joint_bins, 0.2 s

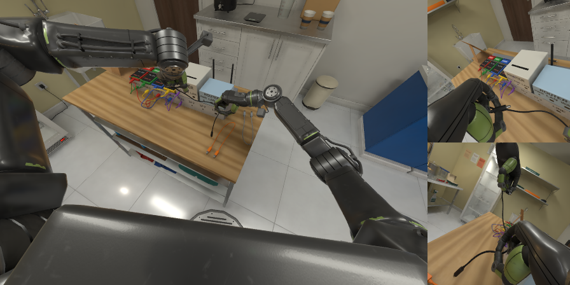R joints 53 18 -50 69 106 -56 -55, 545 43 151, -4 55 -84, 22 82 52, 0, tips 18 39 107, 20 51 109, 7 46 63, -10 43 56, -22 42 51. L joints 111 39 -107 112 63 -89 121, 529 176 271, 18 -12 -98, -72 -69 -5, 0, tips 17 -36 106, 19 -55 108, 7 -45 63, -10 -43 56, -22 -42 51. Torso joints 468. Base. Head 7 57. Camera 94 9 603, 54 7 -84, 12 -99 0

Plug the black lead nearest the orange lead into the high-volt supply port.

122 126 133 126 129 139 124 1 128 128 128 128 128 128 128 128 128 128 128 128 128 128 128 117 127 126 116 128 127 162 0 128 128 128 128 128 128 128 128 128 128 128 128 128 128 128 129 128 128 128 128 128
